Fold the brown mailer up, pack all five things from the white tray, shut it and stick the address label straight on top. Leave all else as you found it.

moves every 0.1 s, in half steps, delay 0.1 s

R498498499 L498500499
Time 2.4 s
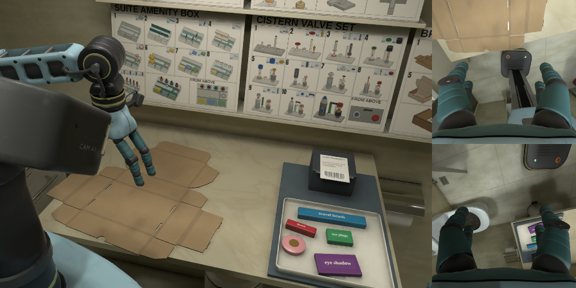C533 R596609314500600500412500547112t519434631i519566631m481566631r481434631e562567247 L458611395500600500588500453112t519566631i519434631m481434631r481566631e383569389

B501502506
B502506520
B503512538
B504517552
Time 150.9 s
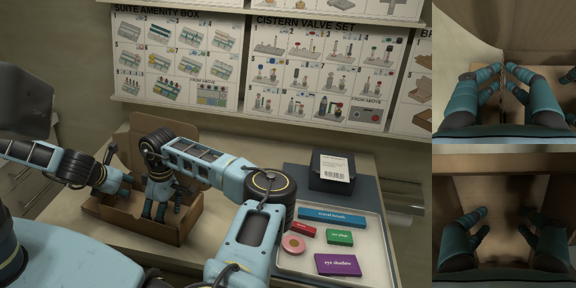C533 R475669418500600500462500407052t519466631i519534631m481534631r481466631e531608366 L445663440525574562593500462003t519508631i519489631m481486631r481510631e364587392

Rm500497501 L500506497519500491500t500499500m500505500r500495500
L498506496524500488500t500499499i500502499m500501500r500499500
L498506496522500486500t500490494i500516493m500512494r500488493
L501504496517500490500t500480489i500528485m500525486r500475484
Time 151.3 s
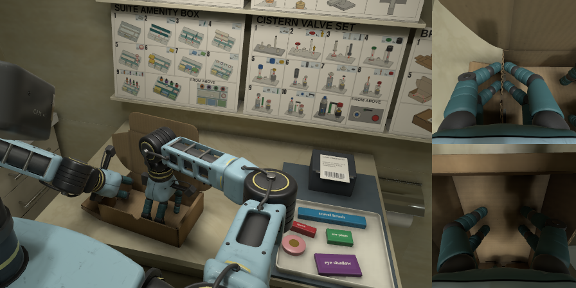C533 R475669418500600500462500408052t518466631i519534631m481534631r481466631e531608366 L444663440528567568593500462001t519507632i519489631m481489631r481506631e362590392

Ri500505501 Lt500475484i500535476m500533477r500468475
Rm500497500 Li500534477m500532478r500469477
Rt501500500 L500500497t500477485
L500500497501500498500m500531479r500470478
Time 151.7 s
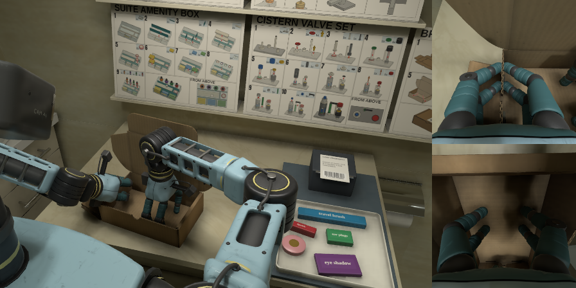C533 R475669418500600500462500408052t518466631i519534631m481534631r481466631e531608366 L445663439531561573593499462000t519504630i519492630m481491630r481503630e361593392

hold
hold
hold
L501500498t500488493i500519490m500517491r500484490
L504500498t500501500i500500499m500501500r500501500
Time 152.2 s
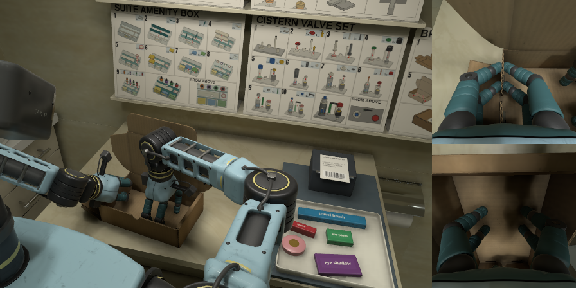C533 R475669418500600500462500407052t519466631i519535631m481534631r481466631e531608366 L444663439531561573593498462000t519504630i519492630m481491630r481503630e361593391

Rr500499501 L504500498502500501500t500502500i500498500m500498500r500502500
Rt500500501 L505500496t500504500i500496500m500496500r500503500
L507500497t500511500i500492500m500490500r500509500
L506498499500500503500t500504500i500498500m500496500r500504500
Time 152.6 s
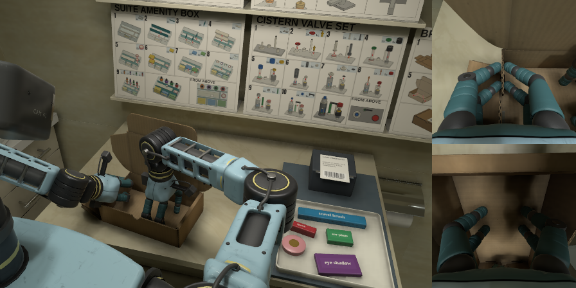C533 R475669418500600500462500407052t519466631i519534631m481534631r481466631e531608366 L445663439531560574593499462003t519507631i519488631m481489630r481507630e361594392

Ri500504501 L506498499t500513500i500488500m500484501r500514501
L506494499498498503500t500512500i500488500m500480501r500514501
L507484500493498503500m500479500
L509472501489500505500i500497500m500484499e510466497
